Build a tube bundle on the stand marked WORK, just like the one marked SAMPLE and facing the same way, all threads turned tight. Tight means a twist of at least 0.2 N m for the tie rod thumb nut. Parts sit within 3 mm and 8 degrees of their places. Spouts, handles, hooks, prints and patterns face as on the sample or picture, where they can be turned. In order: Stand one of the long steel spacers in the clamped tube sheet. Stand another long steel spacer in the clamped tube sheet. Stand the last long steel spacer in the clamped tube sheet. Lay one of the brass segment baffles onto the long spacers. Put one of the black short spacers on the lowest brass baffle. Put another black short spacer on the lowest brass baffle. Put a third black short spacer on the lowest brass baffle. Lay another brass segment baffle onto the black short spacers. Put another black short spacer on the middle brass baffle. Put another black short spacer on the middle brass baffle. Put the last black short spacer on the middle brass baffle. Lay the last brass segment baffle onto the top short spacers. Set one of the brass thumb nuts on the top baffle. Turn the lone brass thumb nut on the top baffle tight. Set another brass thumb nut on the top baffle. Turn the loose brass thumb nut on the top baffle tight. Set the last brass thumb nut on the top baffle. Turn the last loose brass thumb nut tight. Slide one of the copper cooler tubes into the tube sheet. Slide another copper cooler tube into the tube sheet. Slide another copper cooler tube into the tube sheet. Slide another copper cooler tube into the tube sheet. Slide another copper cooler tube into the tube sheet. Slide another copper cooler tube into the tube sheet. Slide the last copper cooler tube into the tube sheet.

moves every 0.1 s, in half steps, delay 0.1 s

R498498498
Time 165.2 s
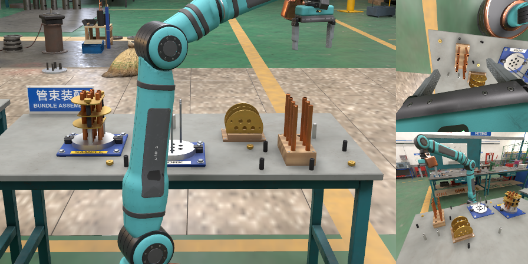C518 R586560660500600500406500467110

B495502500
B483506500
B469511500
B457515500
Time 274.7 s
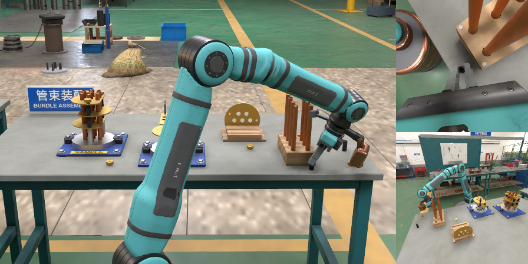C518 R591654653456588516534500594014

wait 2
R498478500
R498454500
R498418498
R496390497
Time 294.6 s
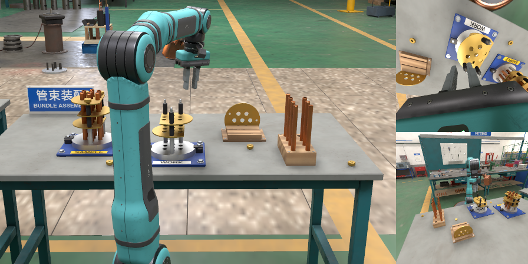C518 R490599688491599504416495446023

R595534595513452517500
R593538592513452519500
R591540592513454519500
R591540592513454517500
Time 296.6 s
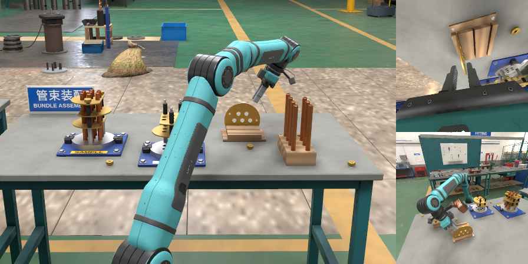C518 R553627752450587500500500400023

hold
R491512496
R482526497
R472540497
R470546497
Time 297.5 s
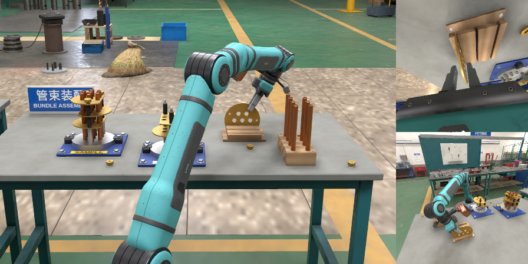C518 R548636752450587500500500400023

R496500497
R498498498500500500477
R498496498
hold
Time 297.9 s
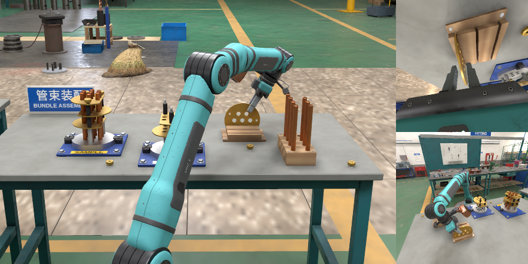C518 R547637752450587500500500400022

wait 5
R498494498
hold
hold
R498474498
R498452498
R495416495
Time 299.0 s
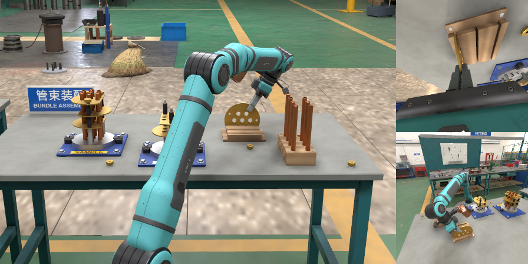C518 R547637752450587500500500400004

R488390490502502500500
R466382473507506495500
R445390455512512490500
R431410443519518483500
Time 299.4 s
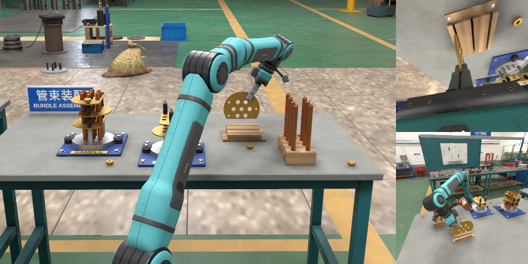C518 R546625751451587500500500400004

R428428440524522478500
R433448445527526474500
R438460450527528472500
R442466451529528473500
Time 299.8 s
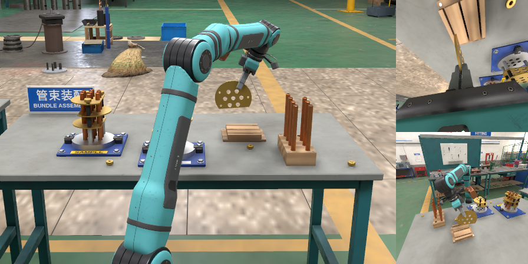C518 R536612743460591514490511401004

R444470451529528473500
R444472451529528473500
R444474451529528473500
R444476451529528473500
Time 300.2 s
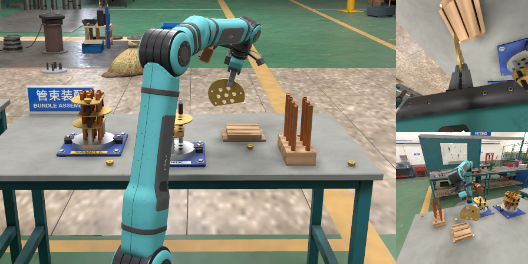C518 R527607736478592533478528406004

R444478451530528471500
R444480449530528471500
R442482449532528471500
R442482449531526473500
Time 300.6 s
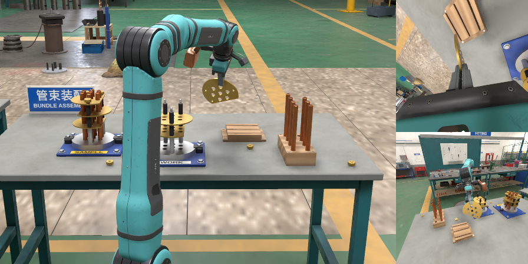C518 R517604728502587550469548418004

R442484449531526473500
R442486449529528473500
R443486447529528473500
R441488446530526471500
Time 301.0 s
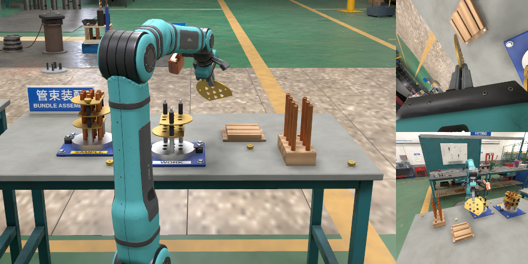C518 R509602720524576561466565432004

R441488446530526471500
R439490446530526471500
R439490446531526473500
R441492446531526473500
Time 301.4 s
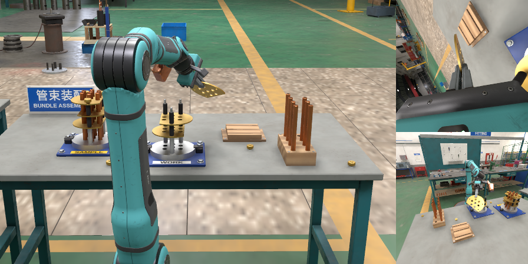C518 R501602713542563565468578446004

R441492446532526471500
R441492446532526471500
R441492446532528471500
R441494444532528471500
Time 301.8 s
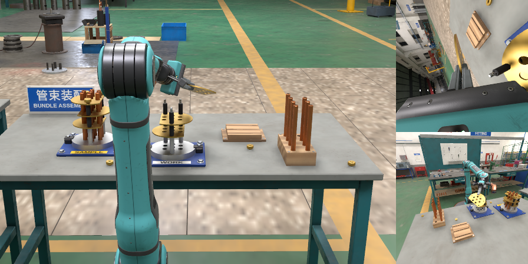C518 R490601703563542566476591466004

R441496443532528469500
R434500437532528469500
R427506432532526471500
R416514426527524474500
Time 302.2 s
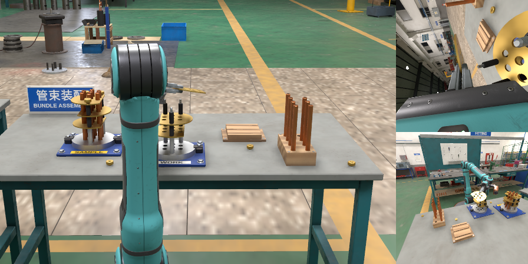C518 R482601696576523561485597482004

R412522423522520478500
R425528433515514484500
R446532451
R471524470
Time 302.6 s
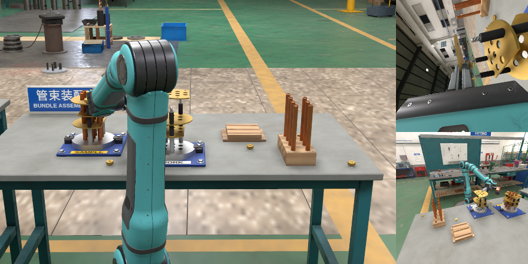C518 R467604683585503552498600498004

hold
R497504493500502498500
hold
hold
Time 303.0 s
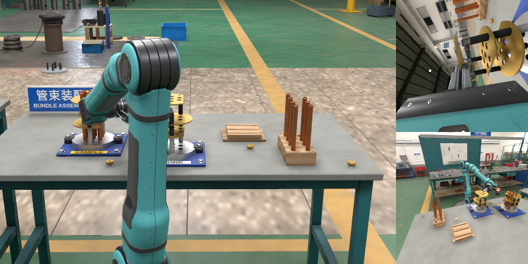C518 R464608680586501551499600499004

hold
R500496498502500498500
hold
R500500498
R502504498
R502508500
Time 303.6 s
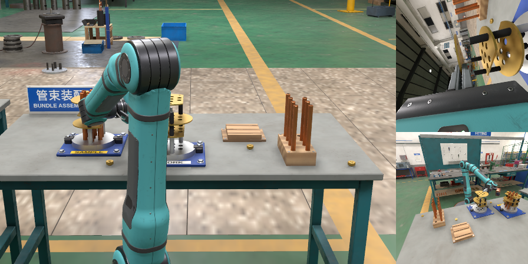C518 R464608680586501551499600500004

R502510500
R502512498
R502512498
R503512496
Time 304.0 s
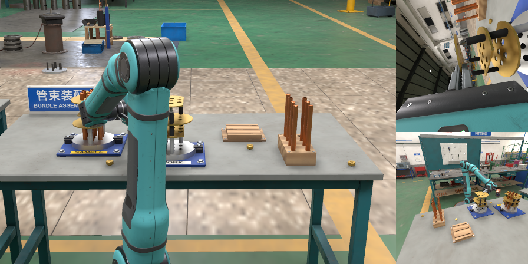C518 R464610680586501551499600500004

R500508498
R500504498500500498500
R500498498
hold
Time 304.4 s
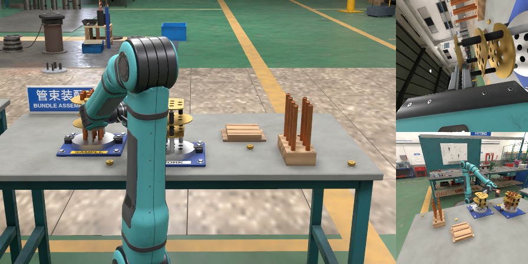C518 R464612680586500551500600500004

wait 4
R500498498
hold
hold
hold
R502502500502500498500
R502506500505502497500
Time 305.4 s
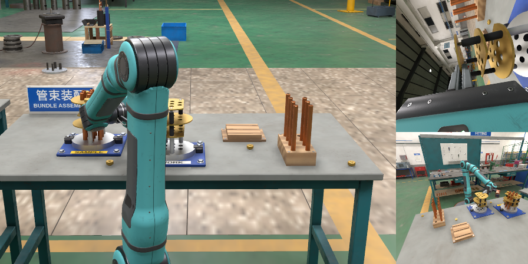C518 R464612680586500551500600500004

R500510500
R500512498
hold
hold
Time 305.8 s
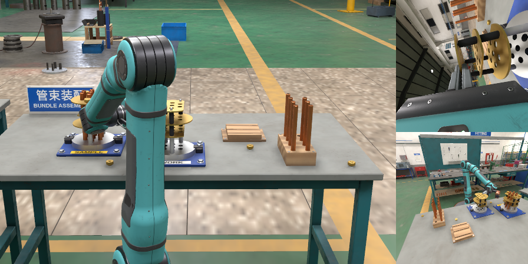C518 R464614680587499550501600501004

hold
hold
R500500498500500502514
hold
hold
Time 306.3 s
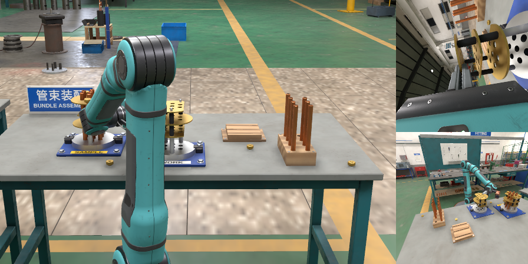C518 R464615680587498550501600501004

hold
R491498492
R473498483
R450490464
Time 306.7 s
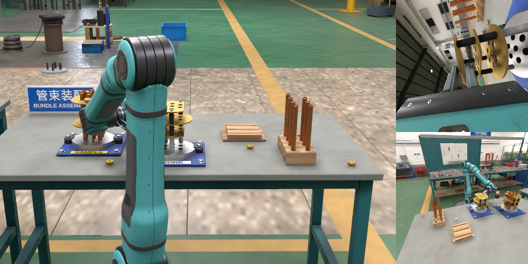C518 R463615680587499550501600501018

R427478444500500502500
R437454436495498507526
R476426441489498516500
R528410458483498525500
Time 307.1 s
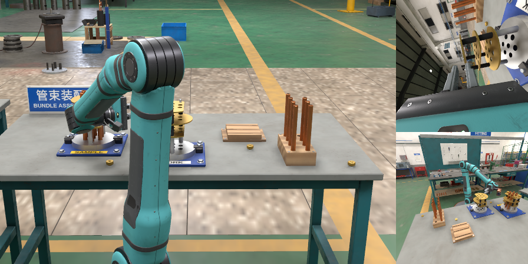C518 R454612673586500550500600500018

R573414481478498533500
R597432502475496538500
R607454517472494540500
R609470526472494540500
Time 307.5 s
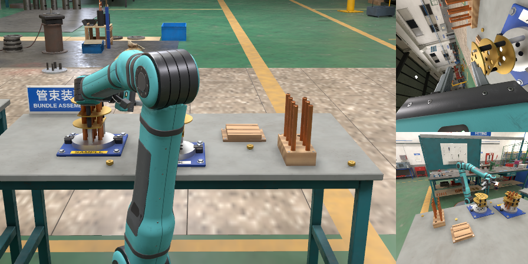C518 R464599669584523550481597487044

R608486532472494540500
R607496536474494540500
R607508538474494540500
R605518539474496540500
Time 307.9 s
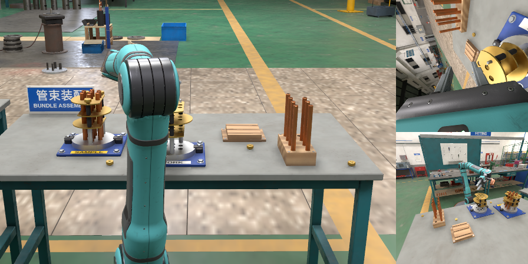C518 R481597674575548546462588472044

R606528542474496540500
R607536546472496540500
R607544546472494542500
R606550546472494542500
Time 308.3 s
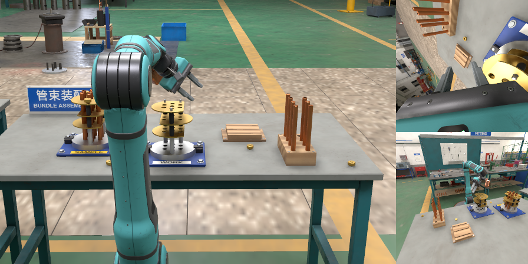C518 R498602681561569539445572458044

R602556545472496542500
R598562544472496542500
R596568542470496541500
R592572541470496543500
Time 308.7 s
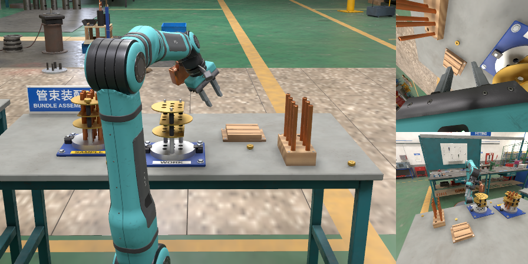C518 R512610688544585529433553448044

R589576539470496543500
R585580538472496542500
R585588538472496540500
R585596538473496538500
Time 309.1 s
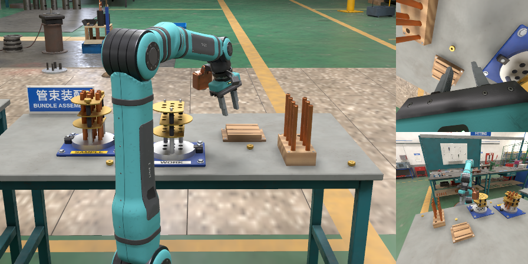C518 R528624695519597513424523439044

R583602537478496533500
R579604535484496523500
R562592526489498514500
R544574514
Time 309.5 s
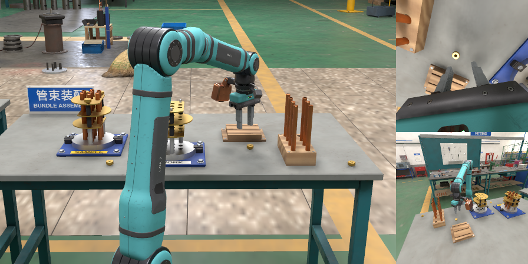C518 R541640701502600502423503436044

R523546506
R510522502
hold
hold
